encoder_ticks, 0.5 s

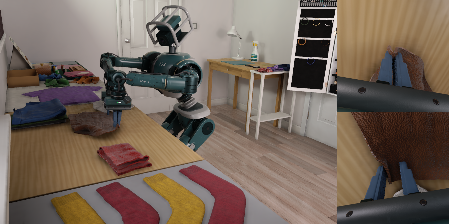R joints 98 5 -99 88 95 -82 7, 432 53 814, 6 -1 -100, 97 -25 6, 25. L joints 100 62 -94 87 92 -90 -69, 509 385 868, 10 1 -99, 99 -8 10, 4. Torso joints 243. Base. Camera 899 1634 1337, -44 -85 -30, -89 46 1
3166,2107,922,3051,3131,1114,2122,25,3186,2755,981,3043,3090,1021,1257,4,243,0,0,2048

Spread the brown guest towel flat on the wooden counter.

3165,2105,915,3046,3121,1115,2120,15,3186,2753,981,3041,3090,1021,1258,0,243,0,0,2048
